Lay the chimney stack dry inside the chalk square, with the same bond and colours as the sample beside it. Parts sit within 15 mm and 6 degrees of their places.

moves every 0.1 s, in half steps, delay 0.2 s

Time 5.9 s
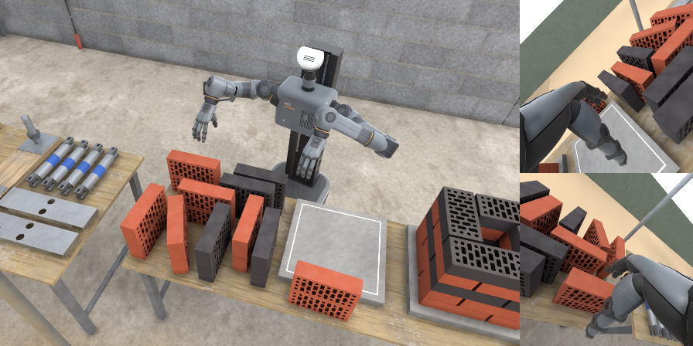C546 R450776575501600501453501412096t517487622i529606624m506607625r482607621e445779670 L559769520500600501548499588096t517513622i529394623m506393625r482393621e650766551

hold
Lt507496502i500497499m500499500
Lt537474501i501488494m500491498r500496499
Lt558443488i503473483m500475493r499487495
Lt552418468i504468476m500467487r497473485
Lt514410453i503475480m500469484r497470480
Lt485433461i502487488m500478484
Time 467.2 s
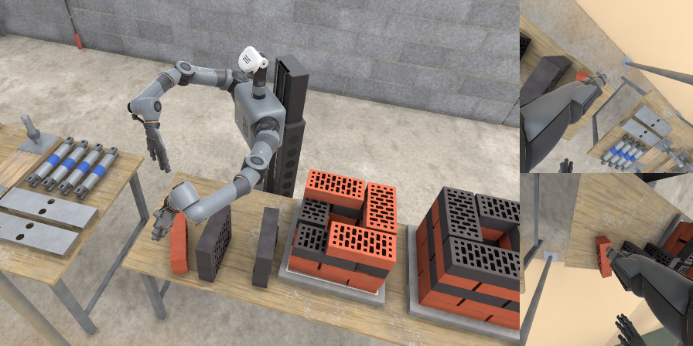C546 R394763509464539415558581512028t558603574i533643596m506653602r478642600e417732628 L413755436412530537475405518028t558397574i533357596m506347601r478356597e503746487

R511548493 L513544493
R509562494 L513562493
R505578497 L507576496
R502586500 L504586499
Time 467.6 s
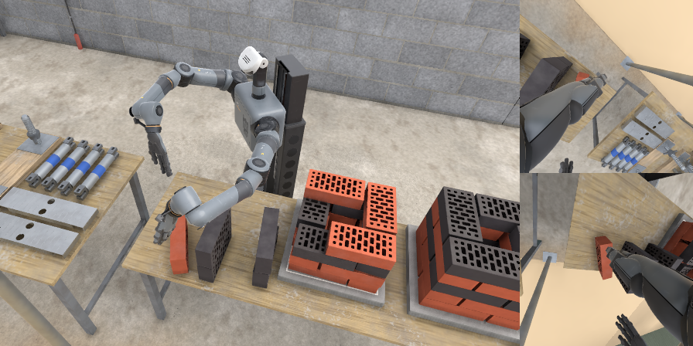C546 R395773508464539415558581513028t558603574i533643596m506653602r478642600e415736628 L415764435412530537475405518028t558397574i533357596m506347601r478356597e509750485

R500592500 L502590500
R500592500 L500590500
R500592500 L500592500
R500592502 L500592500
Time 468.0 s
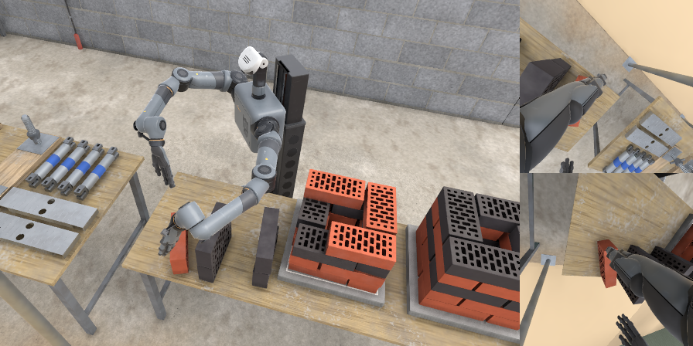C546 R396790508464539415558581512028t558603574i533643596m506653602r478642600e413744628 L415781435412530537475405518028t558397574i533357596m506347601r478356597e515757484

R500584502 L500584500
R500574502 L500574500
R500558500 L500556500
R500540500 L500540500
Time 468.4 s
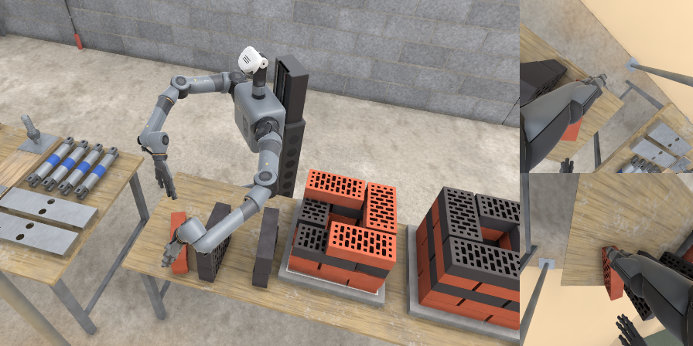C546 R396811508464539415558581513028t558603574i533643596m506653602r478642600e411753627 L415802435412530537475405517028t558397574i533357596m506347601r478356597e516764484

R500520502 L500520502
R500506502 L500506502
hold
hold
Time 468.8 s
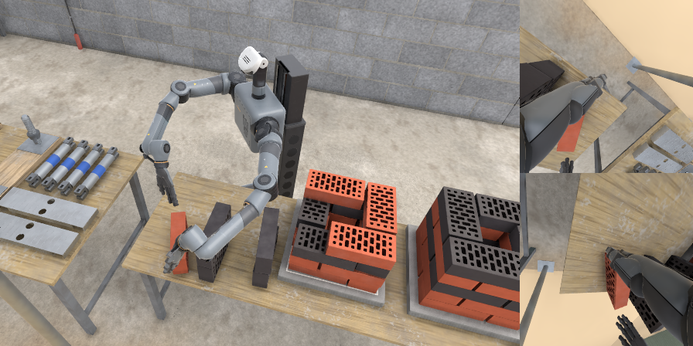C546 R396817508464539415558581513028t558603574i533643596m506653602r478642600e411757627 L415808435412530537475405517028t558397574i533357596m506347601r478356597e516766484

L500500500
hold
L502500500
hold
hold
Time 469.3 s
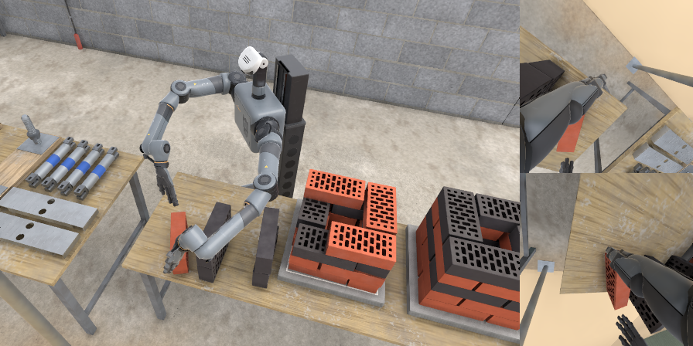C546 R396817508464539415558581513028t558603574i533643596m506653602r478642600e411757627 L415808435412530537475405517028t558397574i533357596m506347601r478356597e516766484

hold
R498508498500498500500 L496506499498498498500
R495518497498498500500 L494516499
R493530497 L492528500498500498500
R493540497 L493538497
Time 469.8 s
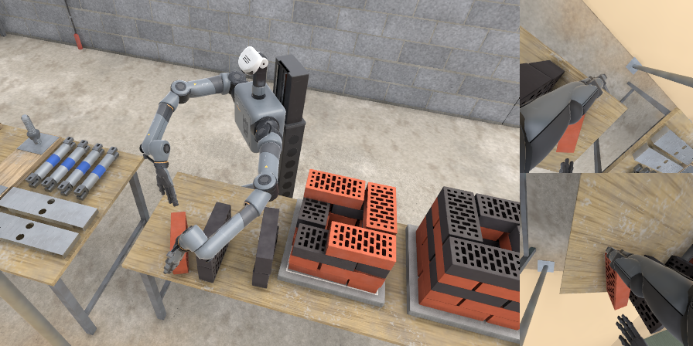C546 R396818507465539415558581513028t558603574i533643596m506653602r478642600e412758626 L415809435412531536475405518028t558397574i533357596m506347601r478356597e516766484

R496548499 L496542499
R498548498 L498544500
R498538492 L495536505504500501500
R498526484498504498500 L492524512511500502500
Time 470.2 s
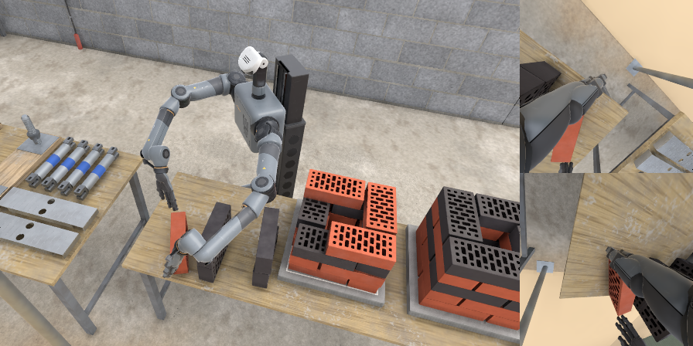C546 R394827507465538415558581513028t558603574i533643596m506653602r478642600e412765625 L414817434412531536474405519028t558397574i533357596m506347601r478356597e514770484

R496510474495508497500 L484510522519500502500
R494496464493510497500 L479500527523500503500
R494490462491510498500r500501498 L477496528526502505500r500501501
R499488459491512496500r501496505 L477498536528502504500r500501502
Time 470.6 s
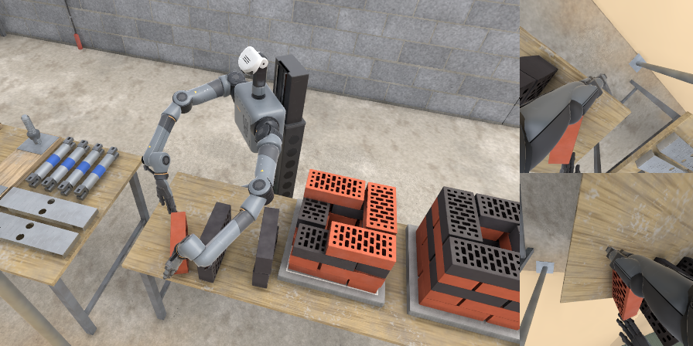C546 R393832503463537415559580509028t558603574i533643596m506653602r478645596e415769620 L412822437412527539475404510028t558397574i533357596m506347601r478354594e510774485

R506486462489514496500r501494507 L480496537525498501500r501504506
R509482467r501491511 L486494538525494501500r501507511
R512474471486518493500r501489514 L493488532r501510514
R512468473r501488515 L494482530r502512518
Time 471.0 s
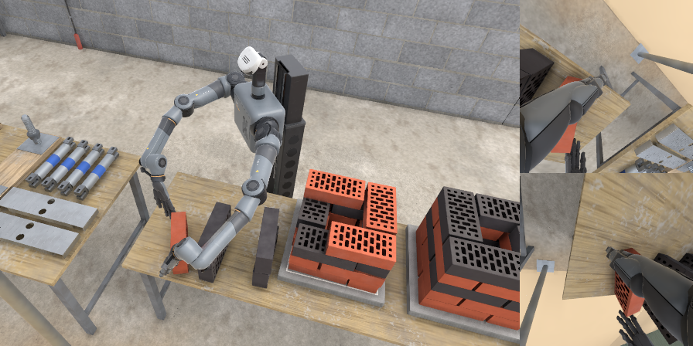C546 R392831500465538414558580511028t558603574i533643596m506653602r477653584e417770618 L409820439413523544478403507028t558397574i533357596m506347601r477345581e506775486

R508464474486524491500r502487516 L490478527525488501500r502514520
R506464474r502485518 L489476525r502517525
R507470478487524489500 L488478527r502520528
Rr502480526 Lr503521528
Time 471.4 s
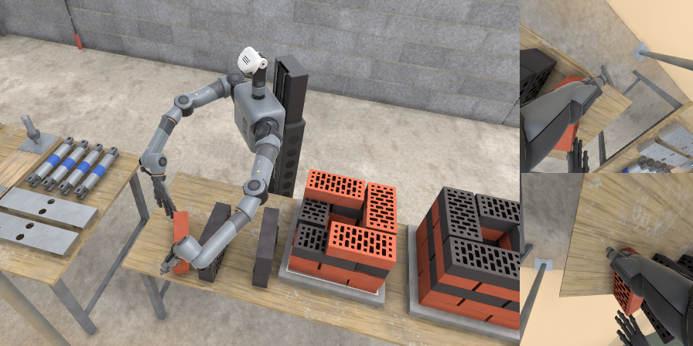C546 R393828498465537414558580511029t558603574i533643596m506654601r477656578e417768618 L411818439414523546477403505028t558397574i533357596m506347601r477343577e507774485

Rm500499501r503476529 L486486528r503522529
Rm500499501r503474531 Lr503523529
Rr503472532 Lr503525529
Rr503471533 Lr503526529
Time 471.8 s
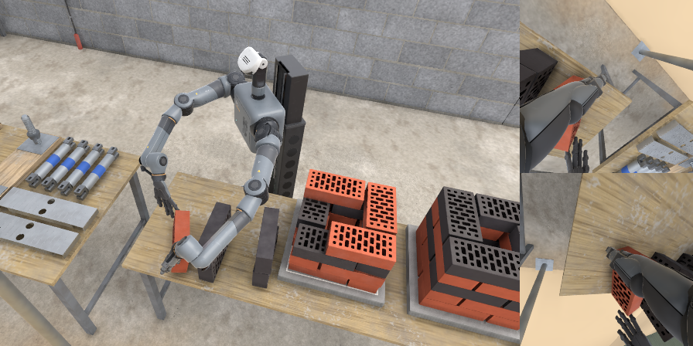C546 R393828499465538414558581512029t558603574i533643596m506654601r477656578e417768618 L411817439414523545478403506028t558397574i533357596m506347601r477345581e508773485

Rr504469534 Lr503527529
Rr504467535 Lr503528529
Rr504466535 Lr503530530
Rm500501498r504465535 Lr503531529
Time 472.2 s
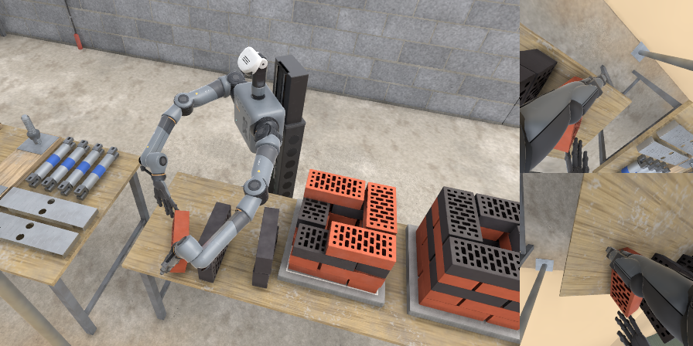C546 R393828499466538414558581513028t558603574i533643596m506652603r477654581e417768618 L411817438414523545477403506028t558397574i533357596m506347601r477348586e507773485

R503476475483526487500m500502497r504463535 Lr503531528
Rm500503496r504462536 Lr504532527
Rr504462535
Rm500504495
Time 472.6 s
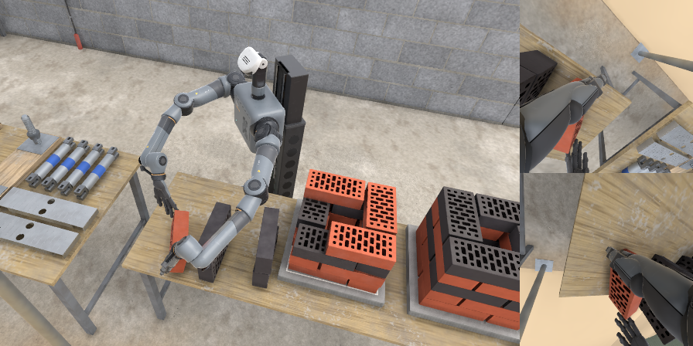C546 R393828500466539414558581514027t558603574i533643596m506650604r477653584e416768618 L411817438414524545477403507028t558397574i533357596m506347601r478352592e507773485

Rr504463535 Lr503531525
Rm500504495
R504460472 L485470534
R505440474 L485450534r503531525
R505416474m500504496 L485426534
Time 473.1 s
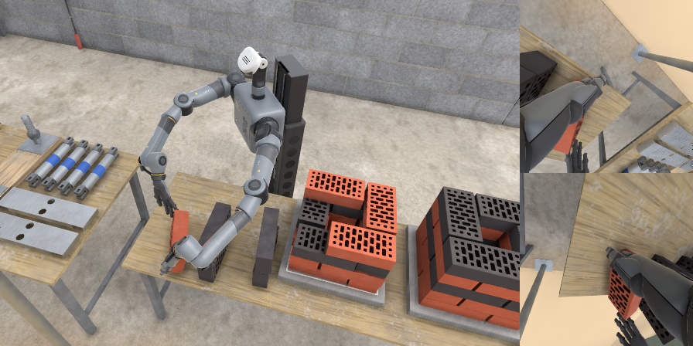C546 R393828500467539414558581514027t558603574i533643596m506651603r477654583e416767618 L411817438414524545477403508028t558397574i533357596m506347601r478353593e508773485

R505398476 L485408534
R505380474m500504496 L485390534r503531524
R503370475 L487380534
R505366476r504462536 L487376534
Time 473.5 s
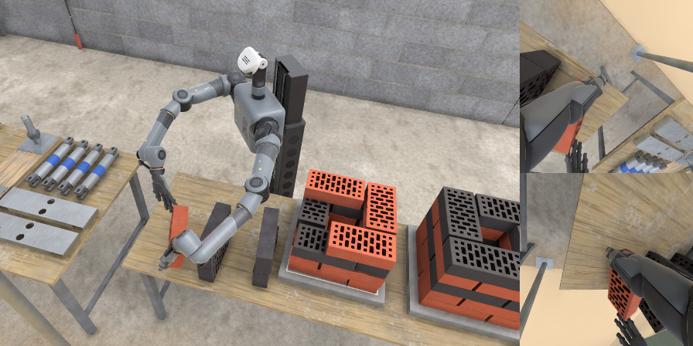C546 R393814500467539414558581514028t558603574i533643596m506652603r477654583e415758620 L411803438414524545477403507028t558397574i533357596m506347601r478354595e508766484

R505366476m500504495r504463536e513436495 L487374534
R505368476 L487374532
R503366479m500504495r504463536 L487374532
R498374484483526489500r504463536 L486380536525488503500
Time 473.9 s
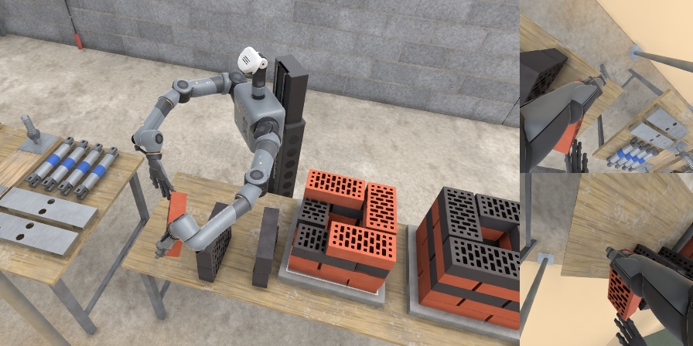C546 R393788499467539414558580514028t558603574i533643596m506652602r477655581e416746620 L411777438414524545477403507028t558397574i533357596m506347601r478355596e505757485

R492380490484522491500r504461537 L483388545523486503500
R482396500485518497500r504463536 L477406561523480503500
R470412511484514503500r504461537 L470426578523476503500e541482493
R456430524483508508500r504463536 L463446599523474503500e560488495
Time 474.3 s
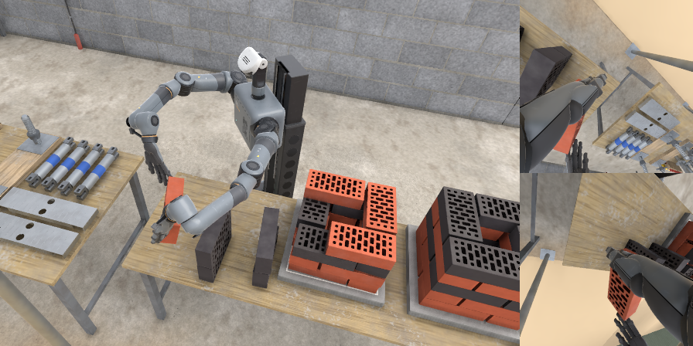C546 R392769501469538413556581516028t558603574i533643596m506653601r477654582e419738620 L410759440413524543477403508028t558397574i533357596m506347601r478355596e503748487

R447444537484502512500r504461537 L459464618524470505500e566494493
R442454544483500516500r504463536 L456476633524468505500
R446456545481500517500m500502498r504461537 L455480639522466505500
R453458545479498515500m500500501r504463536 L456482641522466505500
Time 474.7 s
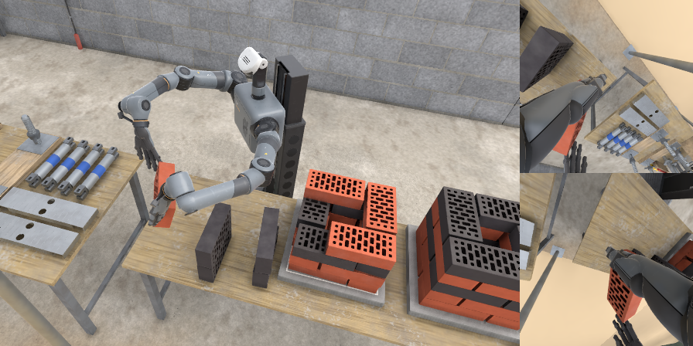C546 R380760512476535409540588523029t558603574i533643596m506655598r477654582e415735629 L404752455408524531477403507028t558397574i533357596m506347601r478355597e515746486

R457460546477498515500m500498503r504461537 L456482641524468507500
R460462548474498514500m500496504r504463536 L456482641525468509500
R461466548474496514500m500498502r504461537 L454484643525468509500
R465466547472496512500m500499501r504463537 L454486642523468509500
